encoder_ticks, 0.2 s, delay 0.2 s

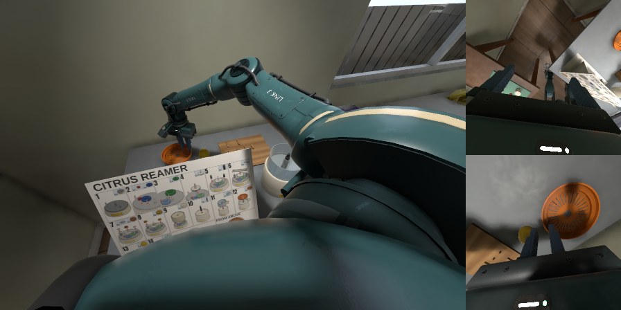R joints 90 22 -124 53 -66 64 -99, 598 -228 891, 0 2 -100, 83 55 1, 22. L joints 114 45 -86 72 -79 115 -149, 505 314 1252, 0 0 -100, 0 -100 0, 110. Torso joints 457. Base. Head -42 48. Camera 88 -52 1384, 50 -45 -74, -67 -74 0
3077,2303,639,2649,1291,2771,923,22,3348,2559,1069,2872,1148,3357,348,110,457,0,0,2048,1570,2594

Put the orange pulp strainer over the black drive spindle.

3057,2298,641,2629,1290,2762,911,22,3348,2559,1069,2871,1148,3357,348,110,457,0,0,2048,1570,2594
